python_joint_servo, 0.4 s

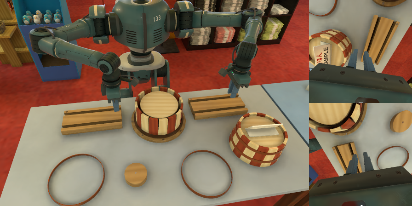R joints 105 39 -100 98 -78 88 -32, 471 -165 194, 0 0 -100, 100 -1 0, 19. L joints 111 60 -107 96 -80 90 -56, 473 334 200, 1 0 -100, -100 0 -1, 19. Torso joints 392. Base. Camera 1111 -123 830, -70 13 -70, 17 99 1
right.servo_j([1.835, 0.684, -1.748, 1.718, -1.368, 1.529, -0.554])
right.gripper.move(0.019)
left.servo_j([1.938, 1.046, -1.869, 1.673, -1.391, 1.568, -0.974])
left.gripper.move(0.019)
torso.move(0.392)
base.move(0.000, 0.000, 0.000)

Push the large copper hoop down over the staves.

right.servo_j([1.836, 0.683, -1.747, 1.719, -1.367, 1.530, -0.551])
left.servo_j([1.938, 1.048, -1.869, 1.674, -1.391, 1.568, -0.976])
base.move(0.040, -0.058, -0.001)
